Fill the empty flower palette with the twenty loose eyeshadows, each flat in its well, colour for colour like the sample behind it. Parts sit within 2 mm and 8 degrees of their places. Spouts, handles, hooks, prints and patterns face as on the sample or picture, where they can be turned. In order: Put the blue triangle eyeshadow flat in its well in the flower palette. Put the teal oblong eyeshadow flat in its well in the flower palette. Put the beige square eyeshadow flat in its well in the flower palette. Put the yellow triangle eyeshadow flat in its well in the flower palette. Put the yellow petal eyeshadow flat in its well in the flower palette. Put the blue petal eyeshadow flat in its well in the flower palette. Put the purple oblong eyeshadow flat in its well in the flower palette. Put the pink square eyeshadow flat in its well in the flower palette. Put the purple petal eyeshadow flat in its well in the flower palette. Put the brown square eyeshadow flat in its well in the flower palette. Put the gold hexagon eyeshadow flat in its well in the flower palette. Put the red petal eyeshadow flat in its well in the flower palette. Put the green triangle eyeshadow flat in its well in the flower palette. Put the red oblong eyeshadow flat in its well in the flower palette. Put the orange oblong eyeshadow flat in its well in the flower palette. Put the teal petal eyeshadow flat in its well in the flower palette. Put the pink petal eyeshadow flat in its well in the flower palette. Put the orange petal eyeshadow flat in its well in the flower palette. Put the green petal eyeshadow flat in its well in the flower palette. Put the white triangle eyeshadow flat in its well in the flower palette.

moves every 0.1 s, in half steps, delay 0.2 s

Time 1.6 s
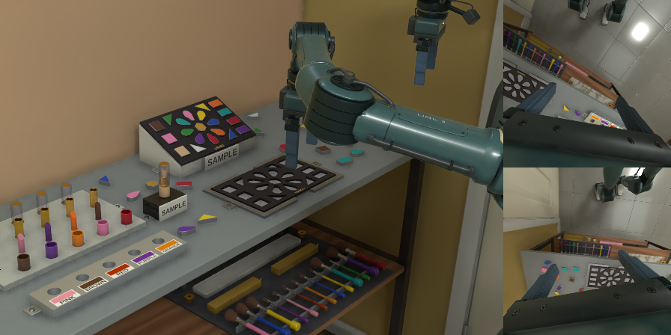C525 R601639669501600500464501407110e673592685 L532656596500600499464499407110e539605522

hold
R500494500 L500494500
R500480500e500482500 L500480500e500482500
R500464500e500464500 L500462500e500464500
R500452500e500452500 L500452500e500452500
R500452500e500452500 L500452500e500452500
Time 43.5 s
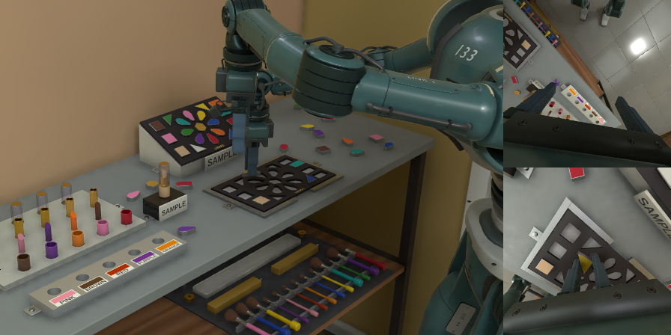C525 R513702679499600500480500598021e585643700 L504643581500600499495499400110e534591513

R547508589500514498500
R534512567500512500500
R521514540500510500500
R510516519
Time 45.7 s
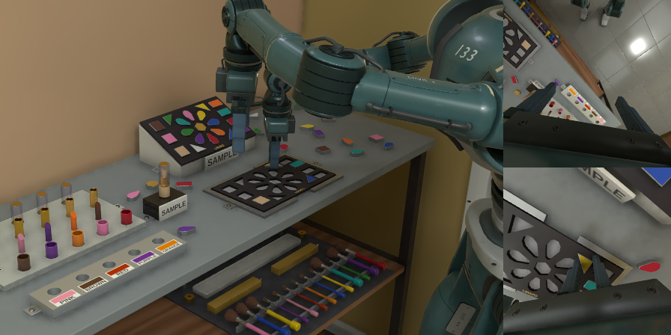C525 R524709699500600500492500600025e597638707 L504643581500600499495499400110e534591513

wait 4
R500492500
R500482502500500500507
R503474511
R510474527500498500500
R521476553
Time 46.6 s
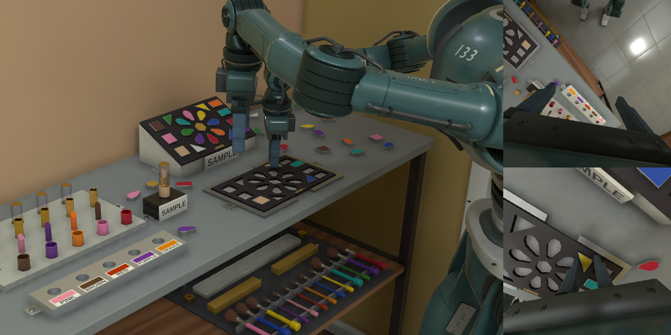C525 R524707699500600500492500600030e597637708 L504643581500600499495499400110e534591513

R531482578500496500500
R536490594
R537496598500496502500
R538500601500496500500
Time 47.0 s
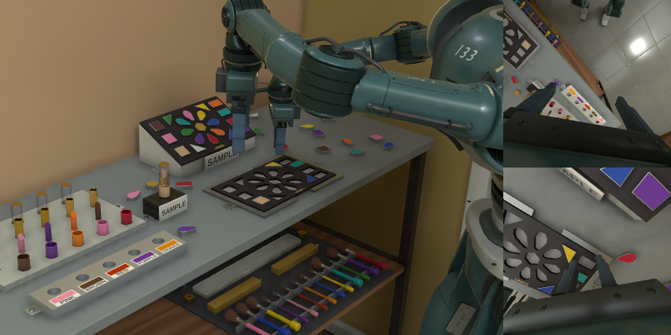C525 R529702712500600500490500599032e603630711 L504643581500600499495499400110e534591513

R538500601500496500500
R538500601500496500500
R540500601500496500500
R541500599500496500500
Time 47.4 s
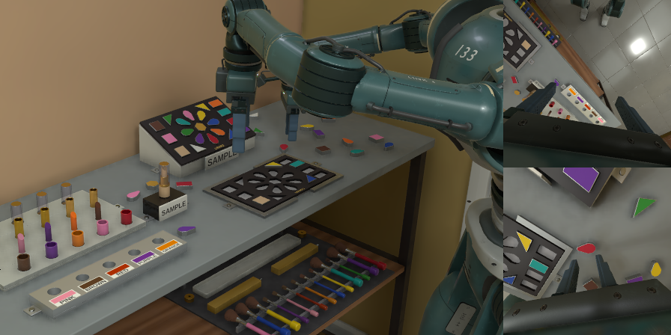C525 R537702733500600500487500599032e607625713 L504643581500600499495499400110e534591513

R539502599502496500500
R535506596502496500500
R531512587502496500500
R523516564500496500500
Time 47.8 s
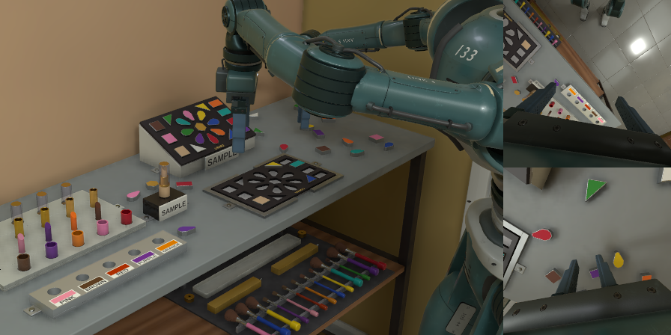C525 R546702754500600500485500599032e604627712 L504643581500600499495499400110e534591513

R515520539
R506514518
hold
hold
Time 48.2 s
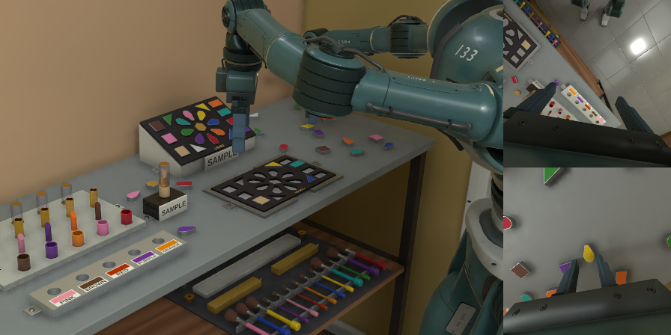C525 R550705765500600499483501598032e596631709 L504643581500600499495499400110e534591513

hold
R500516498
R499528498500498500497
R499526498
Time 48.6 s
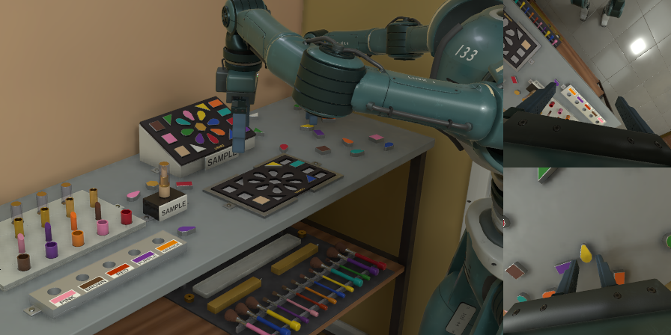C525 R550705766500600500483500598032e596631709 L504643581500600499495499400110e534591513

R498510500500500500497
R500502500502500500497
R500500500500500500497
R500500500500500500497
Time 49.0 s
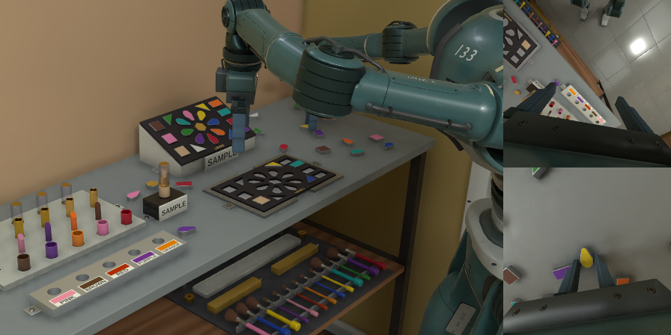C525 R550709765500600500482500598026e594633708 L504643581500600499495499400110e534591513

R498500500500500500497
R500500500500500500497
hold
R500500500500500500497
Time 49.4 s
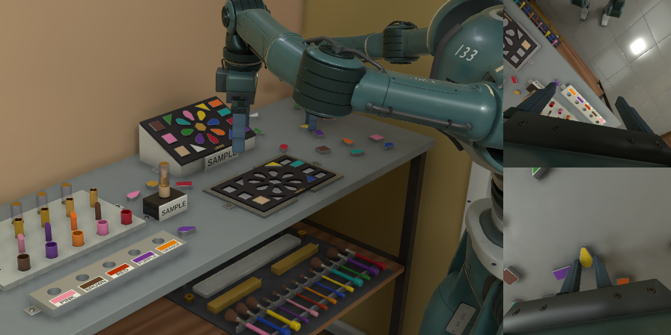C525 R550710765500600500482500598023e594633708 L504643581500600499495499400110e534591513

hold
hold
R500486500
R500472498500498500500
R498468491500490500500
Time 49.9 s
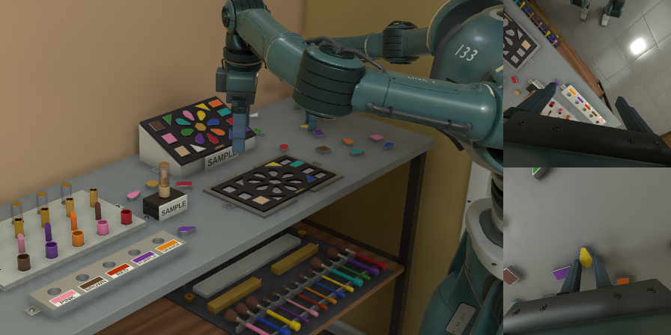C525 R550709765500600500482500598022e594632708 L504643581500600499495499400110e534591513

R493474480500478500500
R485480461500468500500
R480484443500464500500
R477490430500462500500
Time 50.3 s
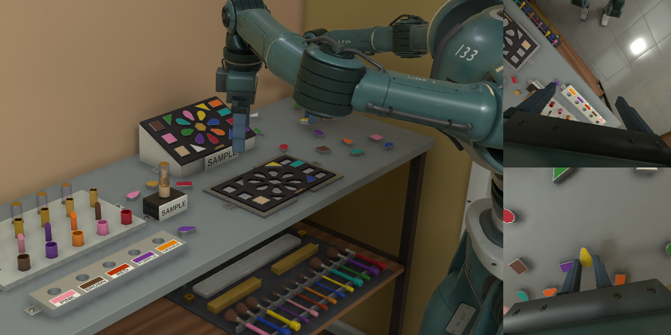C525 R549703761500600500468500595022e601629711 L504643581500600499495499400110e534591513

R476496426500460500500
R474500423500460500500
R474500423500462500500
R474500425500462500500
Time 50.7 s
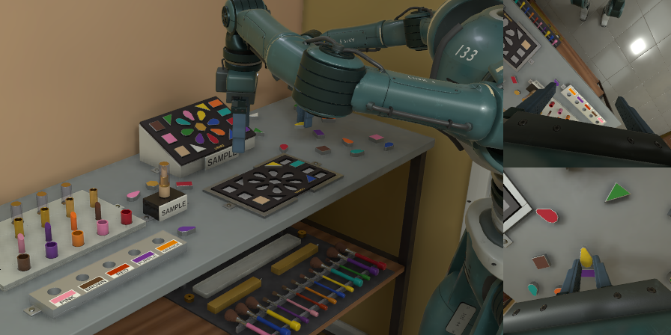C525 R543702744500600500440500580022e607625713 L504643581500600499495499400110e534591513

R472500423500462500500
R472500423498462500500
R472500425498462500500
R474500425500460500500
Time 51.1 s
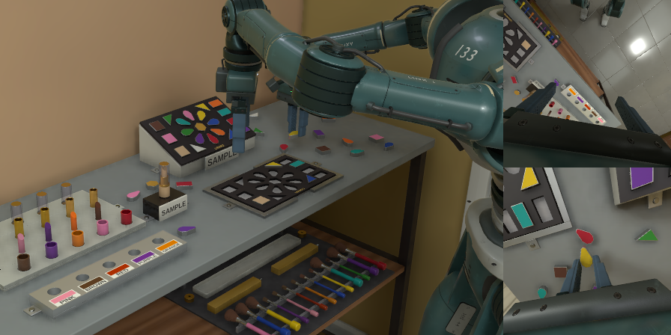C525 R537702728500600500421500561022e607625713 L504643581500600499495499400110e534591513

R474500423500460500500
R474500423500462502500
R474500425500462502500
R474500425500462500500
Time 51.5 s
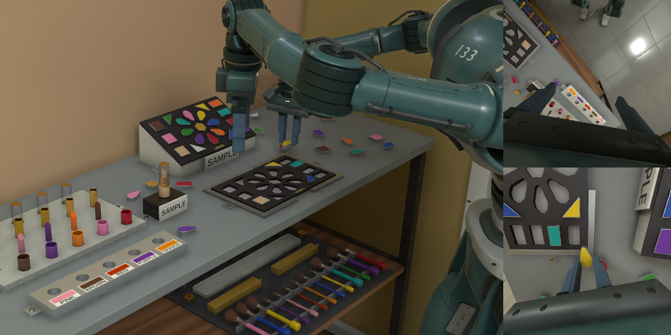C525 R532702714500600500408500539022e605628712 L504643581500600499495499400110e534591513

R474500425500462500500
R475502428500462500500e473536483
R478506434500462500500e474534481
R482512450498466500500
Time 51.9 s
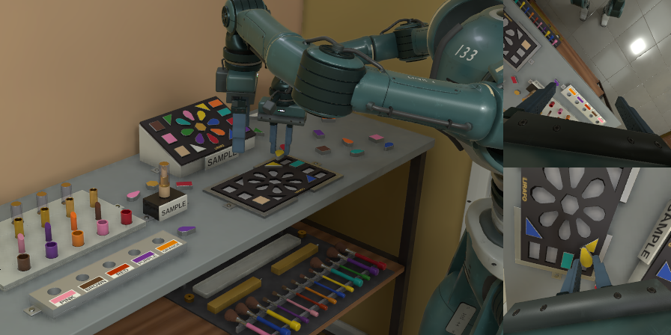C525 R526702699500600500401500512022e600633709 L504643581500600499495499400110e534591513

R489514470500472500500
R495516486500484500500
R499514496500494500500
hold
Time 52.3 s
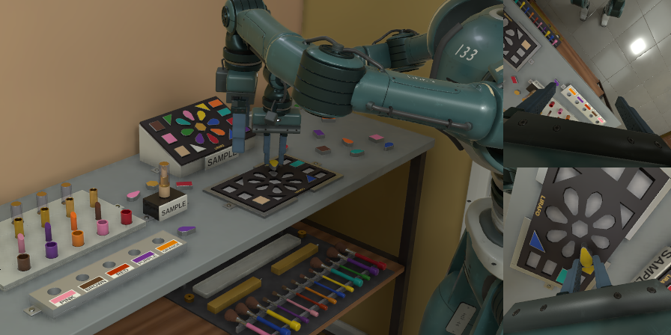C525 R524705691500600500400500492022e596638707 L504643581500600499495499400110e534591513

R500504500
hold
hold
R500502500
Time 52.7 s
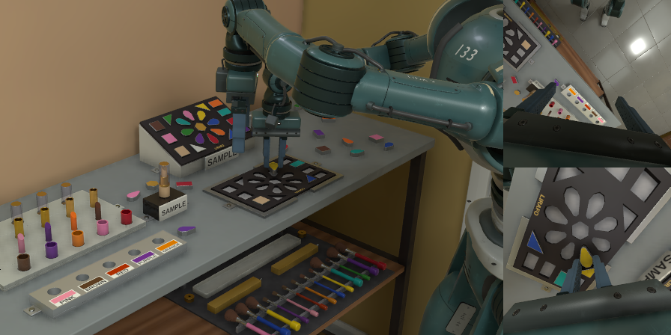C525 R524706691500600500400500492022e596638707 L504643581500600499495499400110e534591513

R500504500
R500508500
R500510500
R500512500
R500510500
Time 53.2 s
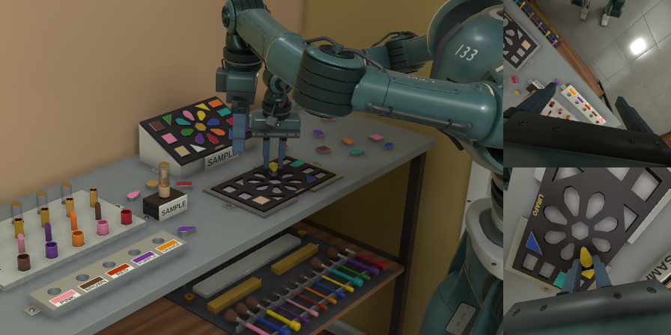C525 R524707691500600500400500492022e596639706 L504643581500600499495499400110e534591513

R500506500
hold
hold
R500500500500500500504
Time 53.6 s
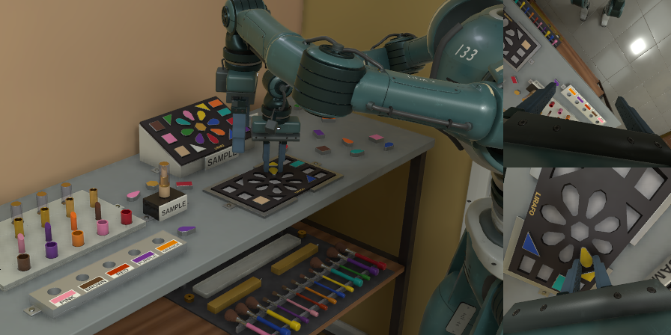C525 R524709691500600500400500492022e596639706 L504643581500600499495499400110e534591513

hold
hold
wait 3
R500492500
R501482502500500500506
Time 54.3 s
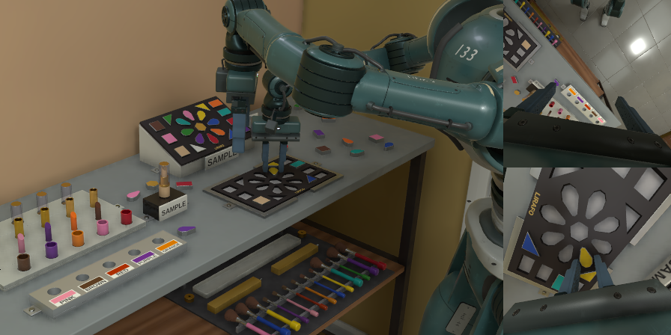C525 R524709691500600500400500492026e596639706 L504643581500600499495499400110e534591513

R511474507500506500500
R527472517500512500500
R553476534500516500500
R576482549500520500500
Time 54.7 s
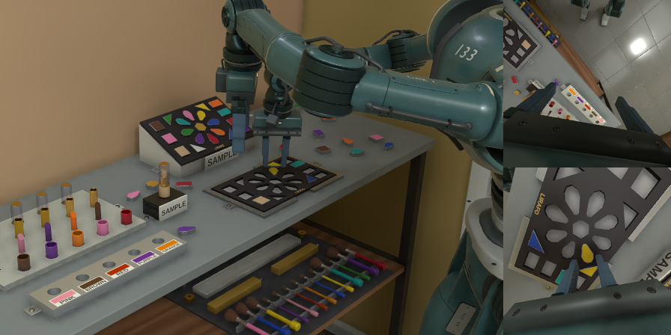C525 R526704693500600500400500496032e598636708 L504643581500600499495499400110e534591513

R592490559500522500500
R598496560500522500500
R598498562500520500500
R598500562498520500500
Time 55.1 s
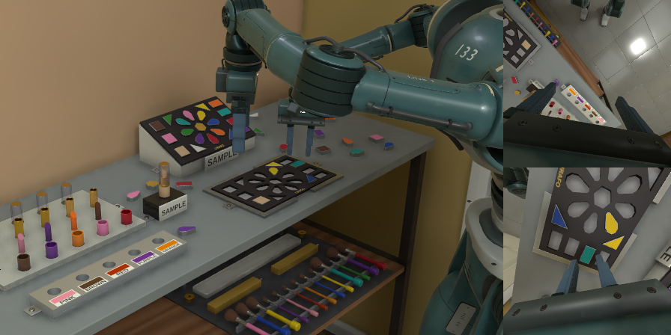C525 R547702706499600500401499513032e612617715 L504643581500600499495499400110e534591513

R598500562498522500500
R599500565500522500500
R599500565500520500500
R599502563500520500500
